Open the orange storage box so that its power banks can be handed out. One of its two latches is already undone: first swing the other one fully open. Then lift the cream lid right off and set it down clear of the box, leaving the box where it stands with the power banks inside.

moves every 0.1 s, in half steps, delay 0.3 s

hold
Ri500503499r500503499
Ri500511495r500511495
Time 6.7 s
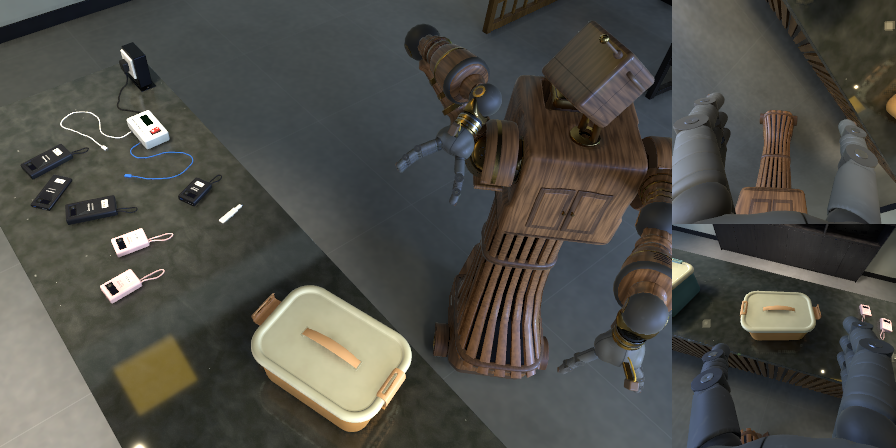C550 R559762505443553437420484558126t500425645i523574647m500574647r477574647e565746622 L645798402500600500401500514126t500576645i523426647m500426647r477426647e686761474

Ri500517491r500517491
Ri500519489r500519489
Ri500514491r500514491
Ri500512491r500512491
Ri500509493r500509493
hold
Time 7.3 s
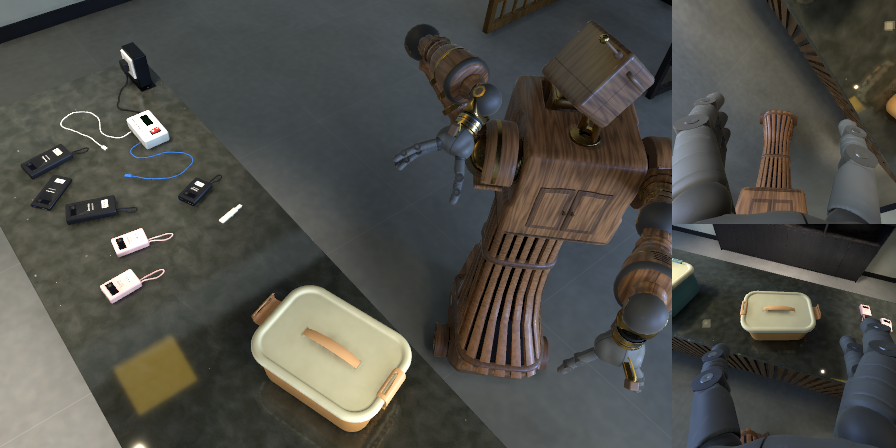C550 R559762505443553437420484558126t500425645i523591638m500574647r477591638e565746622 L645798402500600500401500514126t500576645i523426647m500426647r477426647e686761474

Rt500501500i500504497m500499500r500504497
R500500498t500509500m500491500
R500504496t500512500m500488500
R500504496t500511500m500489500
Rt500509499m500490499
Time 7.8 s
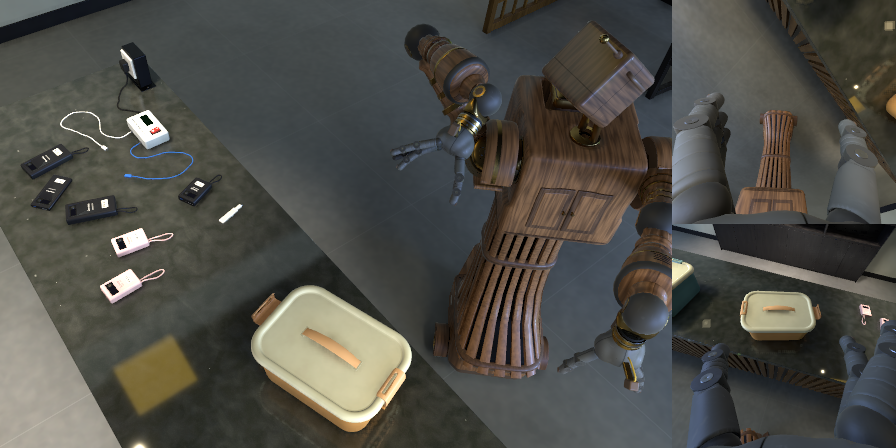C550 R559762505443553437420484558126t500425645i523602629m500573647r477602629e565746622 L645798402500600500401500514126t500576645i523426647m500426647r477426647e686761474

Rt500508499m500489499
Rt500507500m500489500 L502498502
Rt500506500m500488500
Rt500507500m500487495
Rt500508500m500488492
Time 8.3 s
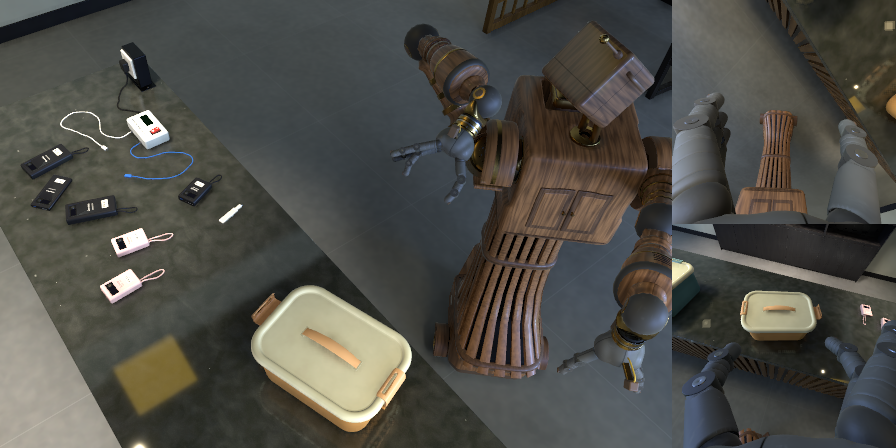C550 R559763505443553437420484558097t500440645i523603629m500554646r477603629e565745621 L645798402500600500401500514126t500576645i523426647m500426647r477426647e686762474

R500498500t500509500m500487485 L500498500
R500492500t500509499m500491488e496494500 L500492500e500496500
R500482500t500509496m500496493e496484498 L500482500e500484500
R500472502t500509492m500498497e496474500 L500472500e500472500
R500464502t500509490e498466500 L500464502e500464500
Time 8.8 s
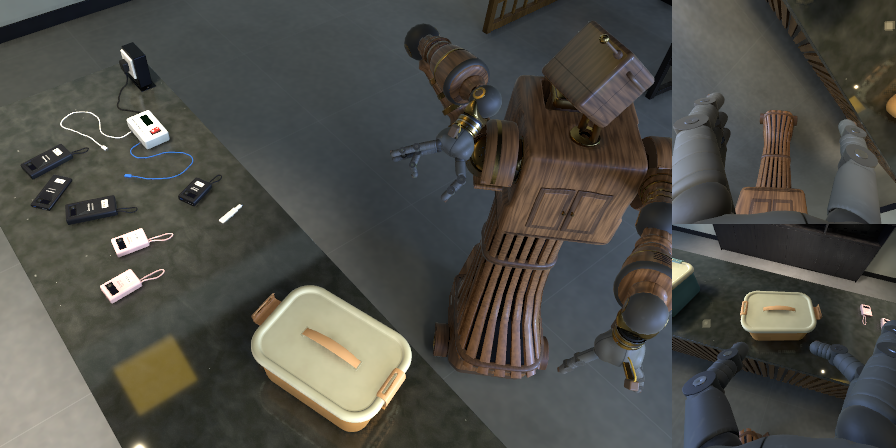C550 R559762505443553437420484558068t500449645i523603629m500534636r477603629e565745621 L645798402500600500401500514126t500576645i523426647m500426647r477426647e686761474

R502456500t500511486e504458500 L500456500e500466498
R502450500t500508495i500499501m500495498r500499501e512450503 L500450500e499476492
R500448500t500498502i500500499m500499500r500500499e512450503 L502450500e499476492
R500452500t500499500i500500499m500501500r500500499e508454503 L502450500e500470496
R500456500t500501496i500501499m500502501r500501499e504458500 L500456500e500464498
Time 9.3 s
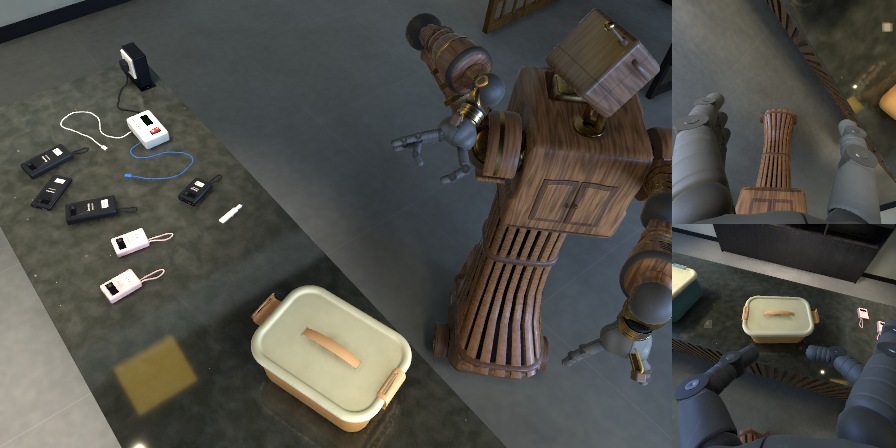C550 R559753505443553437420484558049t500465633i523603629m500531631r477603629e565737621 L645788402500600500401500514126t500576645i523426647m500426647r477426647e686754474

R500458502t500505498i500499501m500494498r500499501e500458500 L498458500e500460500
R500458502t500509499i500497503m500486495r500497503e498458500 L500458500e500456500
R502456500t500499500i500500501m500501500r500500501e500458500 L500456500e500456500
R502456500t500499498m500506502e500456500 L500454500e500454500
R500456500e500456500 L500454500e500454502
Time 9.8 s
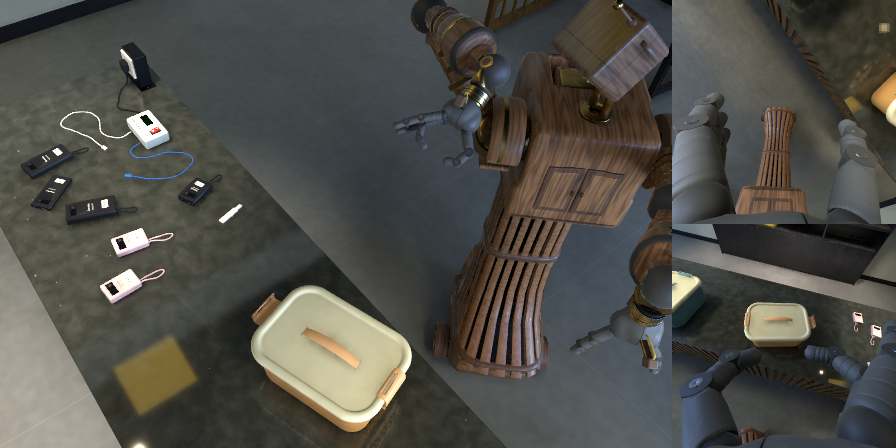C550 R559740505443553437420484558043t500467631i523602629m500528630r477602629e567724622 L645776402500600500401500514126t500576645i523426647m500426647r477426647e686745473

R500456500e500458500 L500454500e500456500
R500456500e500458500 L500456502e500458500
R500456502e502458500 L500456500e500460500
R500456502e500458500 L500456500e500456500
R500458500e498458500 L500458500e500452502
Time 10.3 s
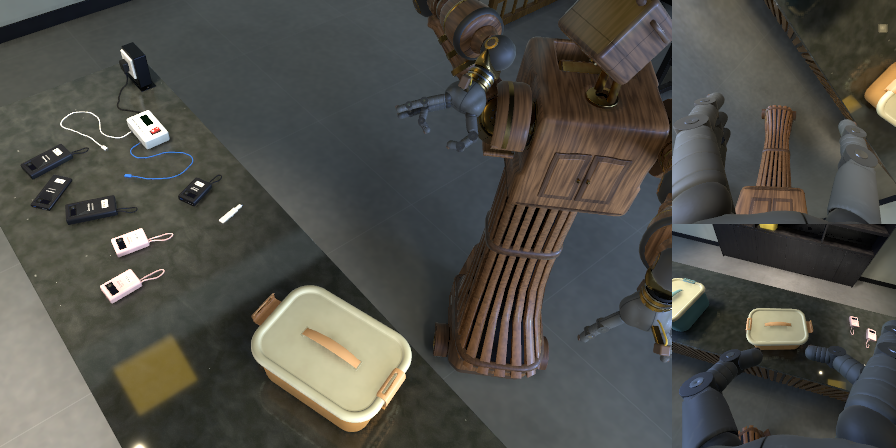C550 R559727504443553437420484558046t500468629i523603629m500531631r477603629e567710622 L645762402500600500401500514126t500576645i523426647m500426647r477426647e686731473

R502458500e500458500 L500456500e500458500
R500456500e500458500 L500456500e500458500
R500456500e498458500 L500458500e500454502
R500456500e500458500 L500456500e500456500
R500456502e502458500 L500454500e500458500
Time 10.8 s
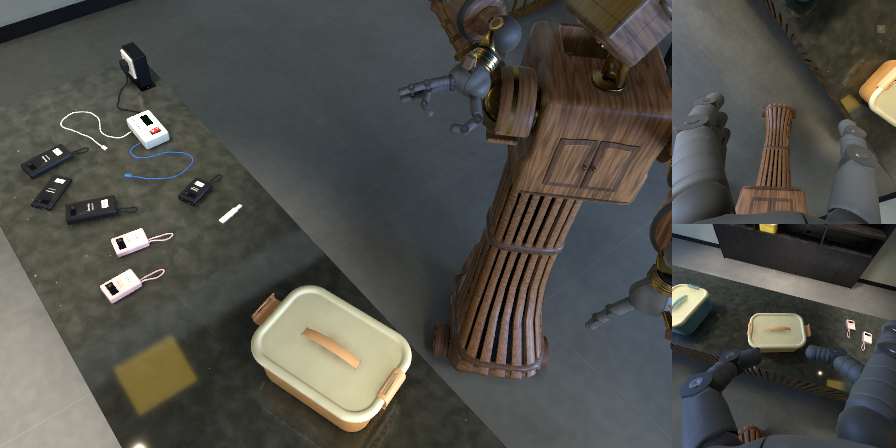C550 R559715505443553437420484558046t500467629i523603629m500531631r477603629e567698622 L645751402500600500401500514126t500576645i523426647m500426647r477426647e686719473

R502460502e496460500 L500460500e500452502
R502468500e484466496 L500468500e501430510
R500478500e484476494 L500476502e501444510
R498488502e494488497 L500486502e500476504
Le500496500
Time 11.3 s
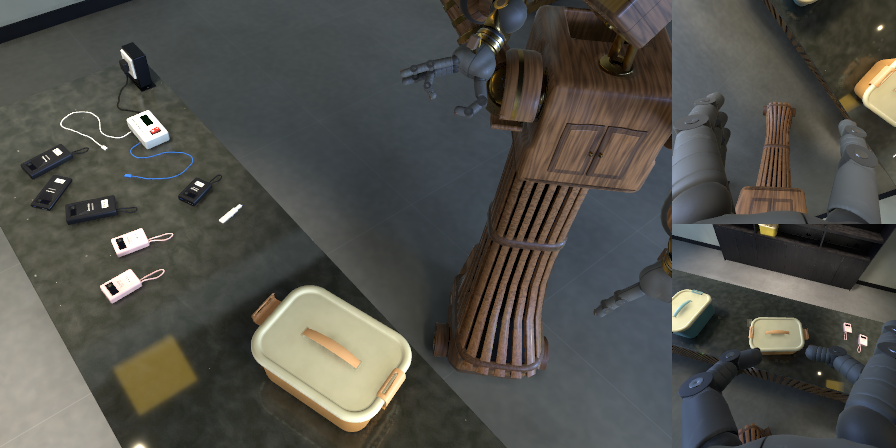C550 R559705505443553437420484558046t500467629i523603629m500531631r477603629e566689622 L645741402500600500401500514126t500576645i523426647m500426647r477426647e686709473

hold
hold
hold
hold
R500498500
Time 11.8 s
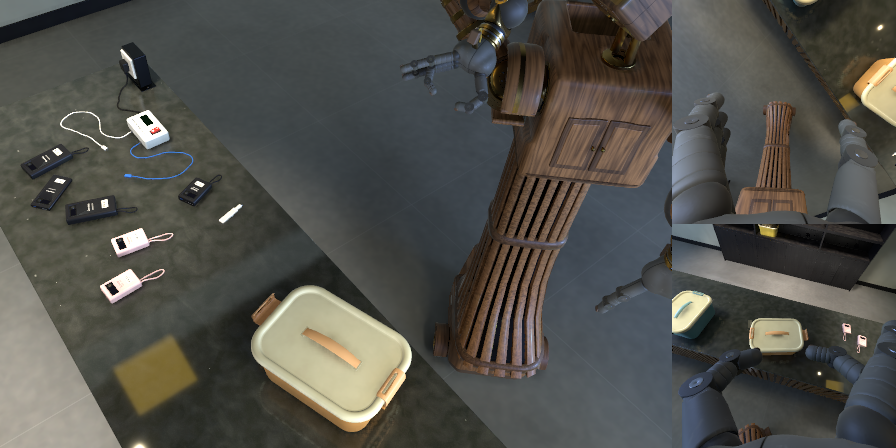C550 R559703505443553437420484558046t500467629i523603629m500531631r477603629e564686621 L645738402500600500401500514126t500576645i523426647m500426647r477426647e686701474

R502498498500500498500
R503500494498500496500
R505502488497498492500
R508504485495498487500
R510506481493498485500
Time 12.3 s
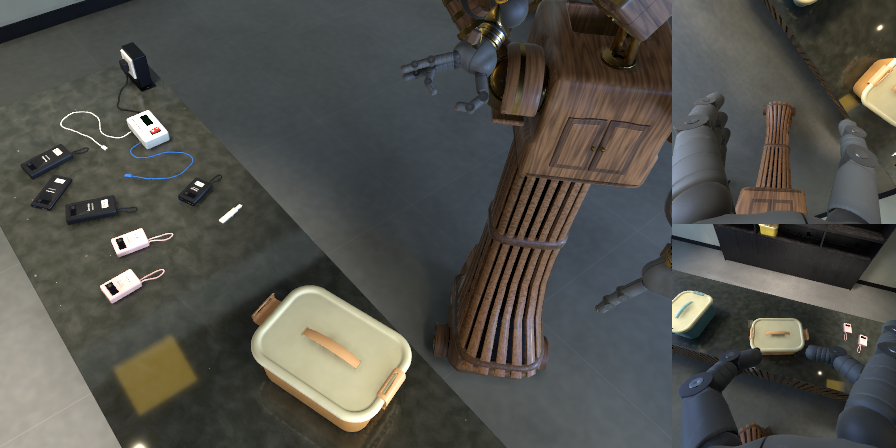C550 R559703504444554437420485558046t500467629i523603629m500531631r477603629e565685621 L645738402500600500401500514126t500576645i523426647m500426647r477426647e686701474

R513508475494496481500
R517508472492496475500
R519508468493498471500
R522508464491498469500
R524512460492498465500
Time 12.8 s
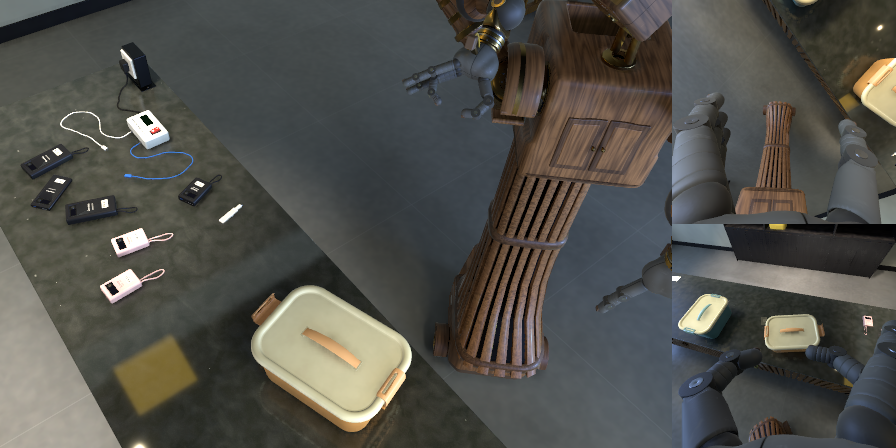C550 R563705498455559432418502557046t500467629i523603629m500531631r477603629e559685616 L645738402500600500401500514126t500576645i523426647m500426647r477426647e686701474

R526512458490498459500
R527512456491500455500
R529512455493500451500
R531510453494502445500
R531508451494504441500
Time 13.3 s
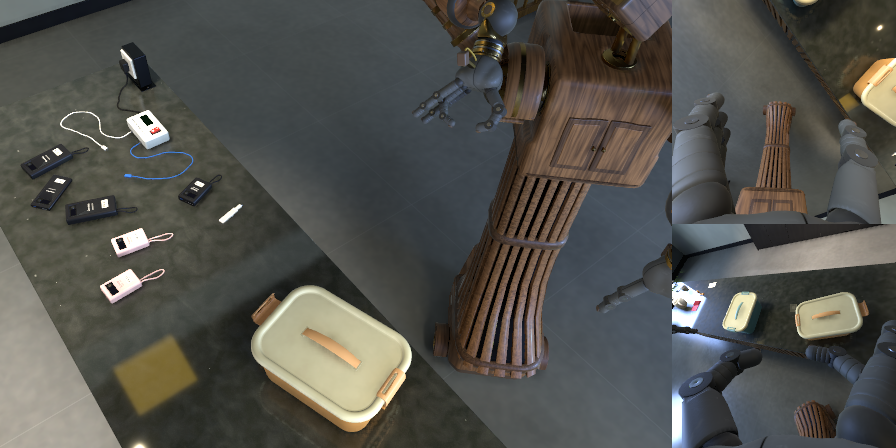C550 R569708488475564427422532554046t500467629i523603629m500531631r477602629e552686609 L645738402500600500401500514126t500576645i523426647m500426647r477426647e686701474

R529508449496506439500
R530508447499508434500
R526508446501510430500
R522506446504512426500
R516506443506516422500
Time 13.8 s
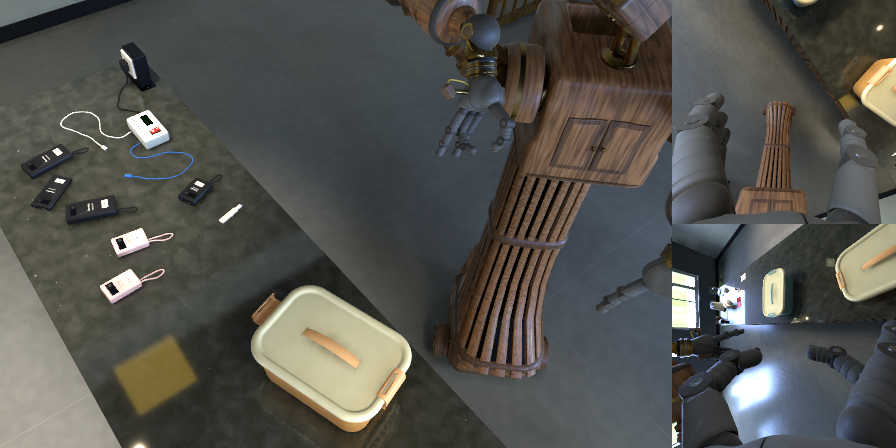C550 R579711472512564424459573555046t500467629i523602629m500531631r477602629e539691594 L645738402500600500401500514126t500576645i523426647m500426647r477426647e686701474

R508508441508518418500
R500510440512518417500
R492512439515520413500
R480516438519524409500
R470522437521526408500
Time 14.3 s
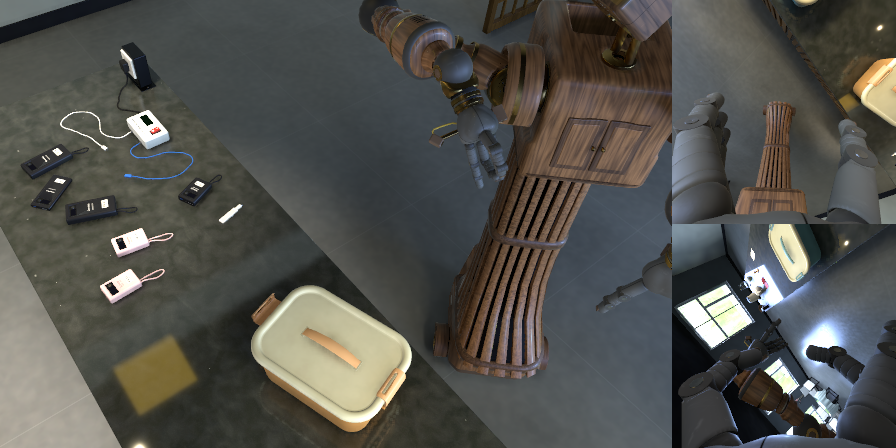C550 R582713458541550423519577560046t500467629i523602629m500531631r477602629e530701582 L645738402500600500401500514126t500576645i523426647m500426647r477426647e686701474

R458530437524526406500
R452536439524526404500e485578470
R448538442524526402500e494572479
R445536450524524400500
R448528461521522396500
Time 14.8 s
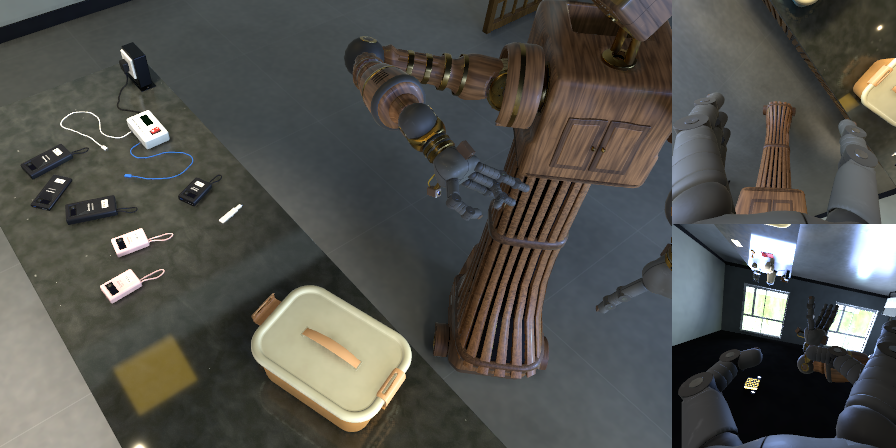C550 R575719441555521419579518558046t500467629i523602629m500531631r477602629e522723570 L645738402500600500401500514126t500576645i523426647m500426647r477426647e686701474

R453520467517520397500
R458512476514516403500
R464510480511514411500
R466516482513512415500
R468524483514510417500
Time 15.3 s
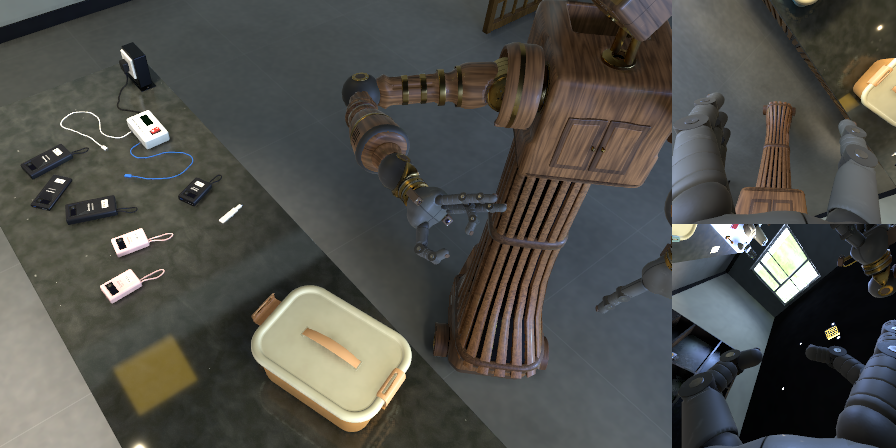C550 R560726429541488410563432537046t500467629i523602629m500531631r477602629e521745565 L645738402500600500401500514126t500576645i523426647m500426647r477426647e686701474

R472534483516508419500
R478546484518508419500
R484558484522506422500
R491568485524502422500
R501576486528502422500
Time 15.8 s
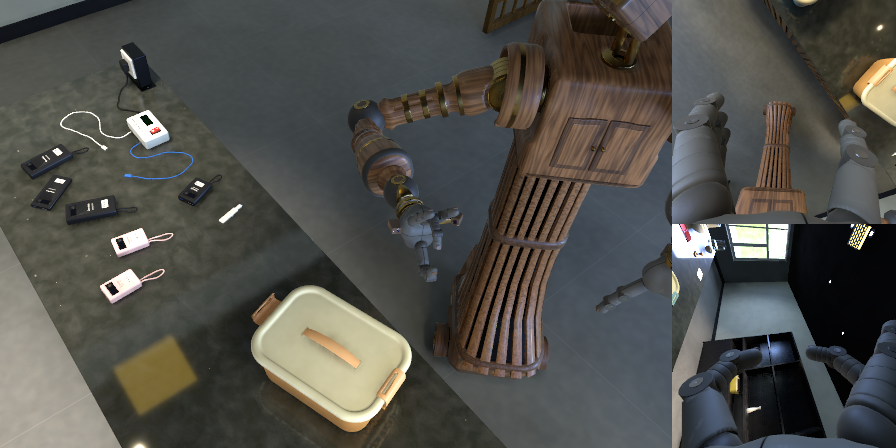C550 R549735423514478404487403521046t500467629i523602629m500531631r477602629e527768562 L645738402500600500401500514126t500576645i523426647m500426647r477426647e686701474

R508586485532502423500
R506596482536506427500
R496598479536512439500
R482590478536516457500
R468582481535520473500
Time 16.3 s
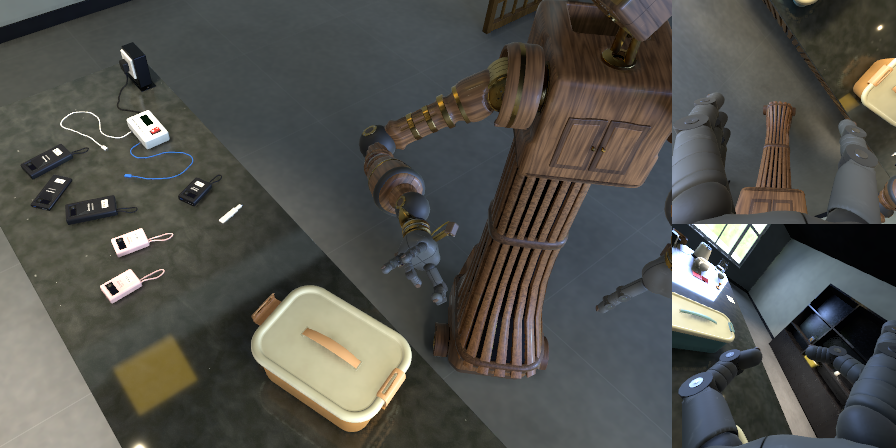C550 R549758419501500400425434500046t500467629i523602629m500531631r477602629e536786557 L645738402500600500401500514126t500576645i523426647m500426647r477426647e686701474

R459574484534522483500
R459570488533522489500
R465566492533522491500
R470564497533520489500
R478560500533518489500
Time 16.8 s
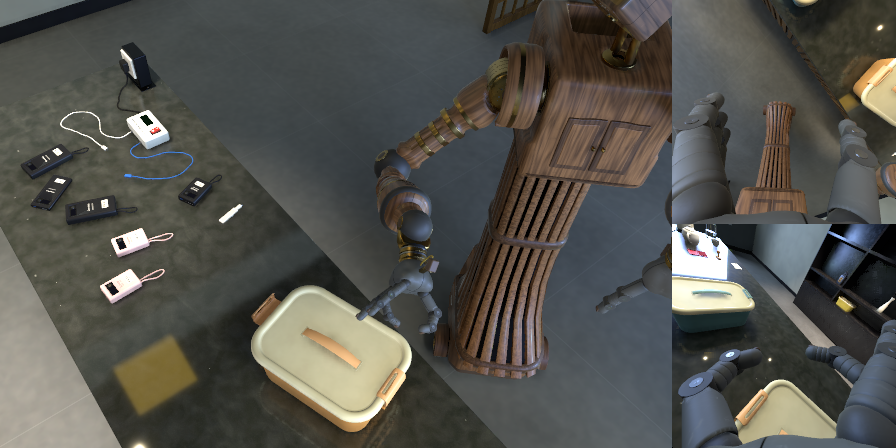C550 R540781414487532406410457498046t500467629i523602629m500531631r477602629e546796547 L645738402500600500401500514126t500576645i523426647m500426647r477426647e686701474

R486558503531518491500
R491554505529516491500
R499550508529514489500
R505544511529512489500
R507540511527510491500
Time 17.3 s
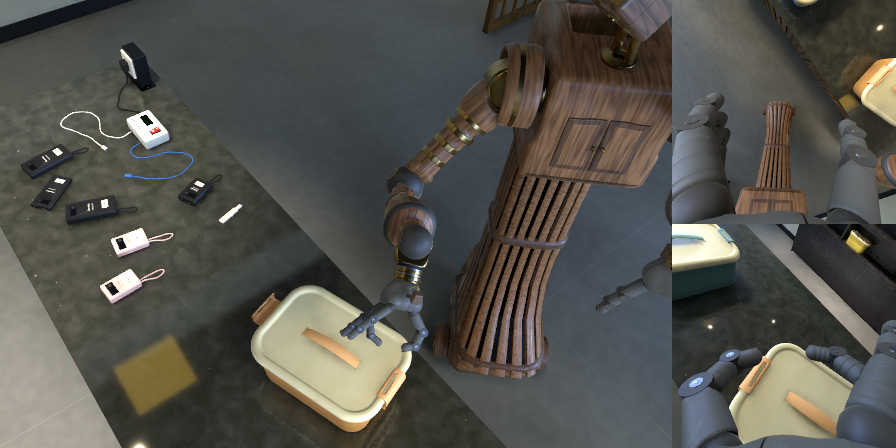C550 R535797414477557421406466502046t500467629i523602629m500531631r477602629e553800538 L645738402500600500401500514126t500576645i523426647m500426647r477426647e686701474

R511536511525510490500
R515532512525508490500
R517528512523506492500
R517524512521506492500
R519520512519506492500
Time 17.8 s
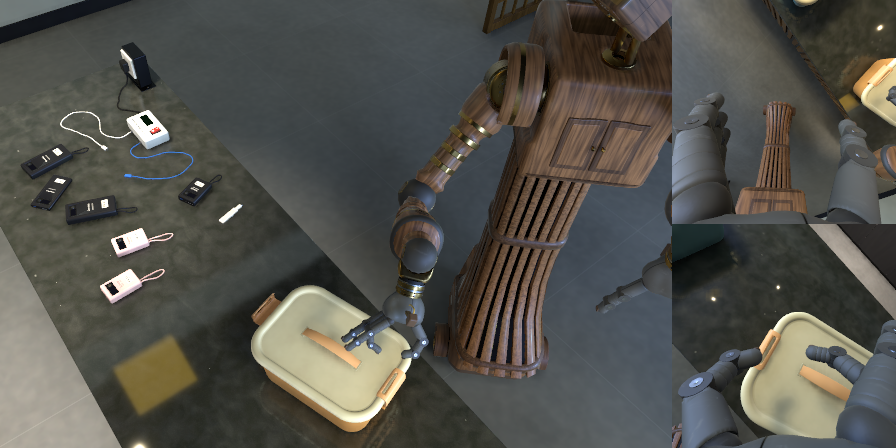C550 R536809417477577441403475505046t500467629i523602629m500531631r477602629e560802529 L645738402500600500401500514126t500576645i523426647m500426647r477426647e686701474

R517516512517504494500
R517514510517504496500
R515510508515504495500
R513508507511502495500
R511506507508500497500
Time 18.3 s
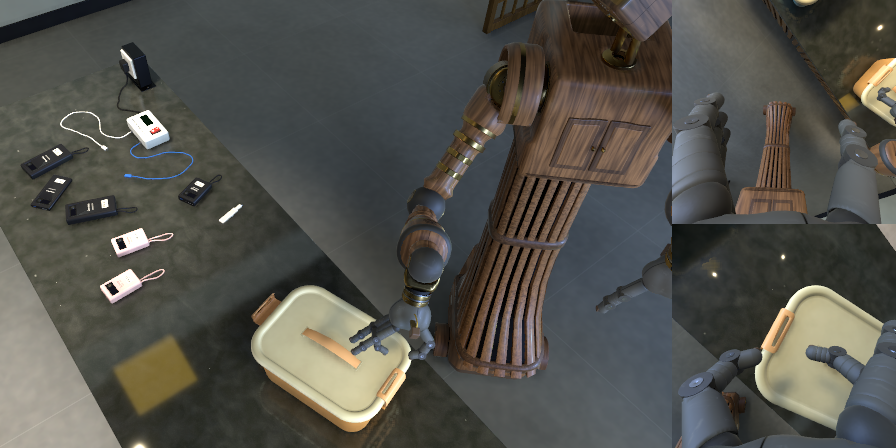C550 R541816420480588457402481505046t500467629i523602629m500531631r477602629e565802522 L645738402500600500401500514126t500576645i523426647m500426647r477426647e686701474

R509504507508502497500
R506502505506502497500
R504502502
hold
hold
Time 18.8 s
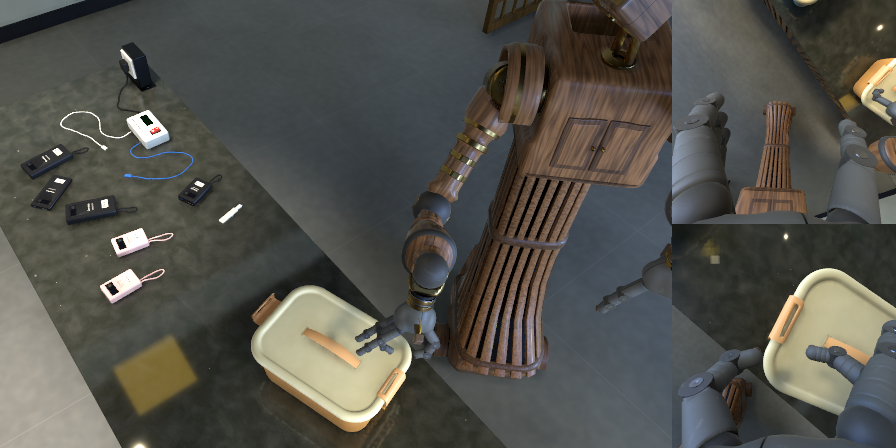C550 R544818422483592466401484506046t500467629i523602629m500531631r477602629e568801518 L645738402500600500401500514126t500576645i523426647m500426647r477426647e686701474

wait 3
R502498502
hold
hold
R500522500
R498548500
R498566502
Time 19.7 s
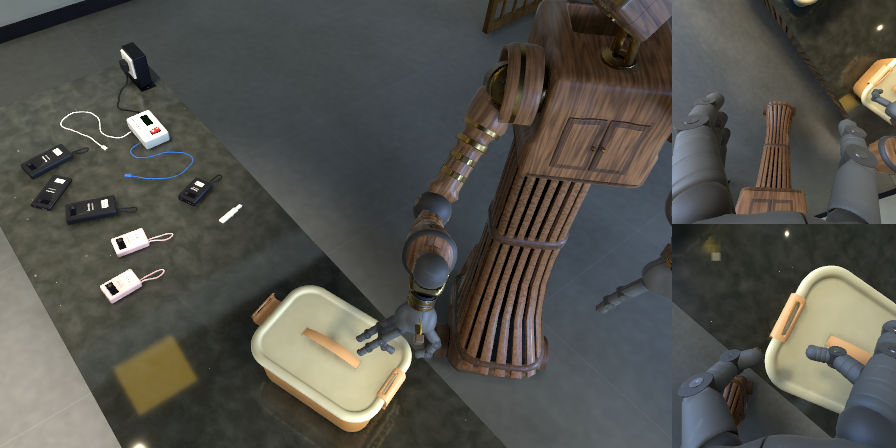C550 R545818422483593466401484506046t500467629i523602629m500531631r477602629e569801518 L645738402500600500401500514126t500576645i523426647m500426647r477426647e686701474

R496570502
R498564500
R498552500500498500500
R500538502
R502528502
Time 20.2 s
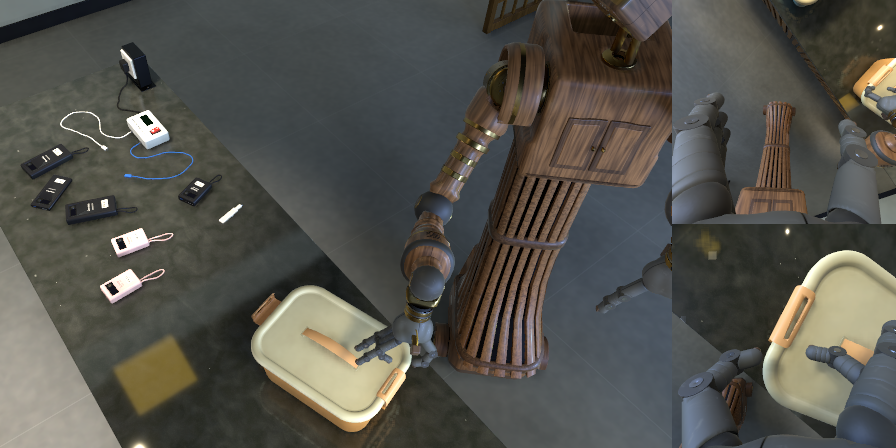C550 R544831422484593467401485506046t500467629i523602629m500531631r477602629e571805521 L645738402500600500401500514126t500576645i523426647m500426647r477426647e686701474

R500516500
hold
hold
Rt500502500m500497501
Rt500510500m500489501
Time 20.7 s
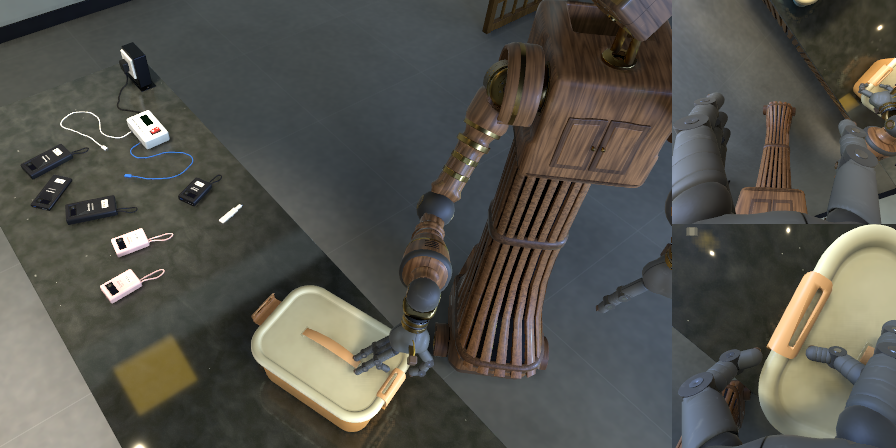C550 R544840422484593466401484505046t500467629i523602629m500531630r477602629e572807523 L645738402500600500401500514126t500576645i523426647m500426647r477426647e686701474

hold
Rt500512500m500488501
Rt500501499m500498500
Rt500504496i500496504m500492496r500496504
Rt500508494i500494505m500485492r500494505
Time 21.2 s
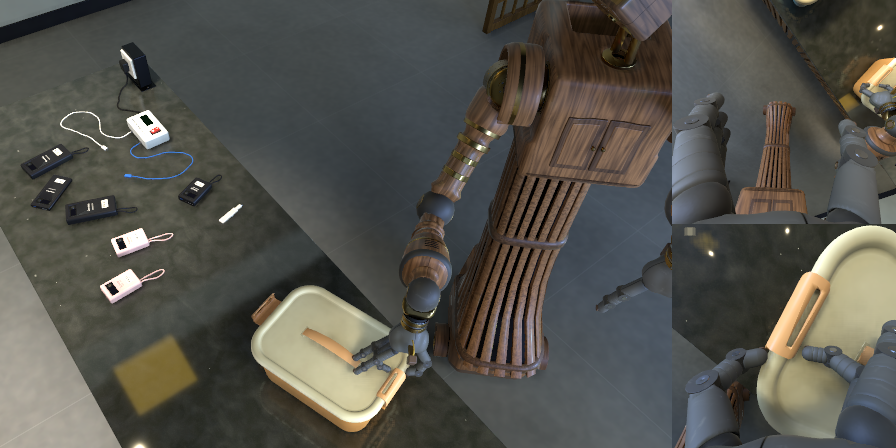C550 R544840422483593466401484505033t500474630i523602629m500524630r477602629e572807523 L645738402500600500401500514126t500576645i523426647m500426647r477426647e686701474

Rt500510494i500494505m500483491r500494505
R500502502500500500500t500512495i500494505m500482493r500494505
R502500502501500506500t500513494i500494505r500494505
R502498502501500512500i500493505r500494505
R502498502500500516500t500514494i500494504m500482492r500494505
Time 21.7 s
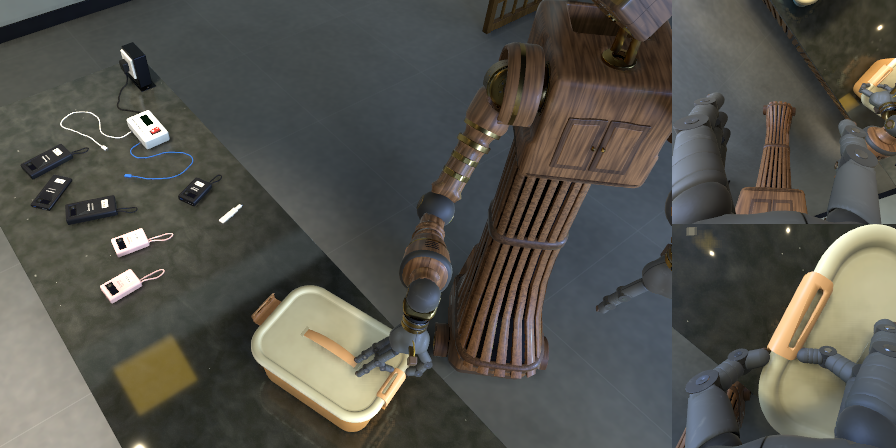C550 R544841422484593466401484505028t500476628i523597634m500521627r477598633e572807523 L645738402500600500401500514126t500576645i523426647m500426647r477426647e686701474

R500496502500500516500m500481491r500494504
R500494502502498518500i500496503
R500494502502498518500t500515493i500495503m500481491r500497502
R500496504500500516500t500516492i500496502m500488496r500496502
R498494502501500514500t500508497i500499501m500498502r500495503
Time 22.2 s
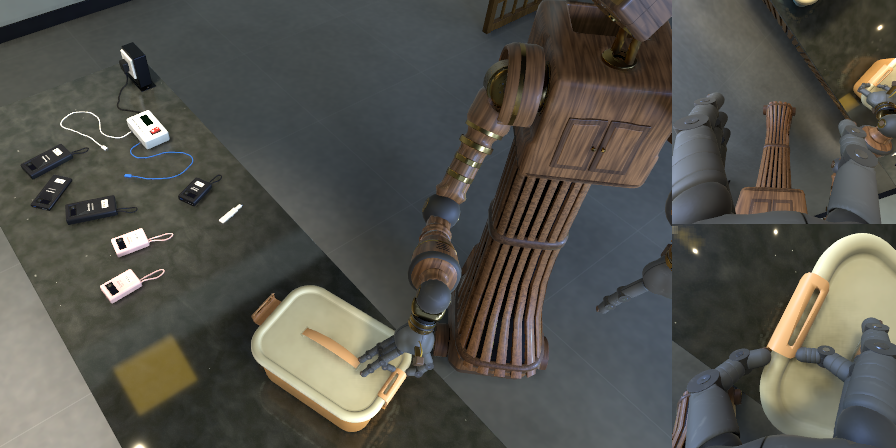C550 R545839422471590467404472505018t500478629i523589640m500514626r477589640e577809523 L645738402500600500401500514126t500576645i523426647m500426647r477426647e686701474

Rt500494505i500513490m500513509r500511492
Rt500493504m500513508r500513491
Rt500492504m500511506
Ri500509493r500506495
Rt500498501i500505496r500505496
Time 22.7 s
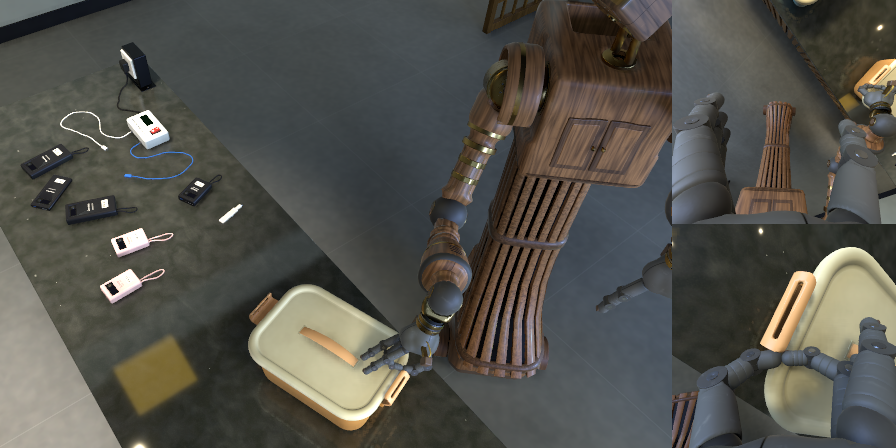C550 R544839422463587468407463505008t500486627i523593636m500511628r477594636e581810522 L645738402500600500401500514126t500576645i523426647m500426647r477426647e686701474

R500500500500500496500t500497501i500504497m500505502
R502498500499498492500t500499500m500504502r500504497
R504498500499498490500t500496500m500509502
R504500500499498488500t500499500m500502501
R509500495499498488500t500494500m500507500r500501499
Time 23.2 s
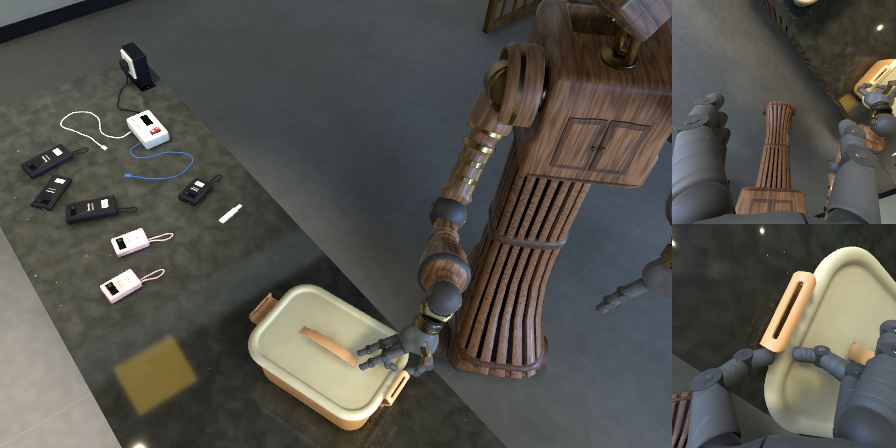C550 R544839422465588468407464505019t500481629i523602630m500517630r477601631e581810522 L645738402500600500401500514126t500576645i523426647m500426647r477426647e686701474

R513498491499500490500t500498500m500502500
R517498488499500490500t500493501m500508500
R518498484499500490500t500498500m500501499
R520498482501500490500t500492501m500506499
R522500482501500490500t500498500m500499500
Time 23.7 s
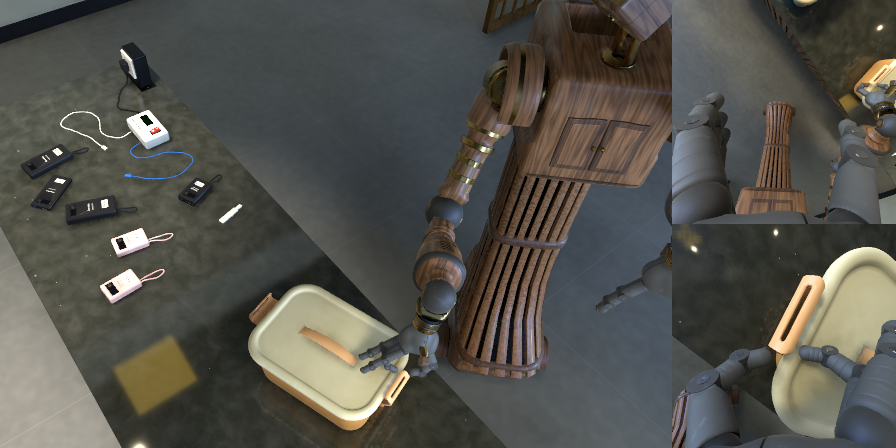C550 R547839421474591467403474504030t500477629i523602629m500524631r477601630e578809522 L645738402500600500401500514126t500576645i523426647m500426647r477426647e686701474

R522504484499500492500t500494501m500505500
R522506486499500494500t500498500m500501500
R519510488t500496500m500505500
R517510488500500498500
R509494493m500503500
